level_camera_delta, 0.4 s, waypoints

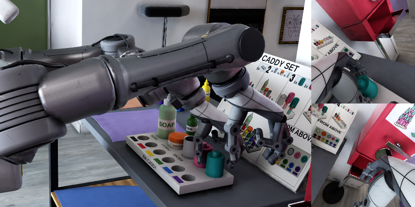R 200 341 778, 0 100 0, 98 0 19, 56, tips 13 15 134, 25 86 135, 7 87 135, -11 44 71. L 172 458 1002, 2 100 0, -100 2 7, 53, tips 13 -16 134, 26 -85 136, 7 -85 135, -11 -45 68. Base. Camera 525, 2 31 95, 100 -6 0

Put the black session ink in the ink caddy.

R500500500500500500501t500500500i500500500r500500500 L499495501500500500501t500500500i500500500m500499500r500501503
